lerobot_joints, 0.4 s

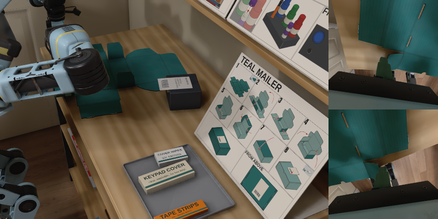R joints 142 40 -99 136 -77 82 -73, 346 -137 879, -1 -1 -100, -21 -98 1, 0. L joints 136 53 -96 126 -82 89 -120, 422 218 877, 1 0 -100, -21 -98 0, 0. Torso joints 306. Base. Camera 108 -1347 1667, 37 72 -59, 89 -45 0
{"right_j1.pos": 142.3, "right_j2.pos": 39.7, "right_j3.pos": -98.8, "right_j4.pos": 136.2, "right_j5.pos": -77.2, "right_j6.pos": 82.5, "right_j7.pos": -73.5, "right_grip.pos": 0, "left_j1.pos": 136.4, "left_j2.pos": 53.2, "left_j3.pos": -96.0, "left_j4.pos": 126.0, "left_j5.pos": -81.7, "left_j6.pos": 89.1, "left_j7.pos": -119.7, "left_grip.pos": 0, "t1.pos": 305.6, "forward.pos": 0.0, "left.pos": 0.0, "turn_left.pos": 0.0}

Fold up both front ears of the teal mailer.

{"right_j1.pos": 138.5, "right_j2.pos": 43.4, "right_j3.pos": -102.0, "right_j4.pos": 139.0, "right_j5.pos": -83.9, "right_j6.pos": 81.0, "right_j7.pos": -74.0, "right_grip.pos": 0, "left_j1.pos": 134.1, "left_j2.pos": 56.2, "left_j3.pos": -99.5, "left_j4.pos": 126.0, "left_j5.pos": -85.9, "left_j6.pos": 85.7, "left_j7.pos": -122.8, "left_grip.pos": 0, "t1.pos": 305.5, "forward.pos": -0.1, "left.pos": 0.0, "turn_left.pos": 0.0}
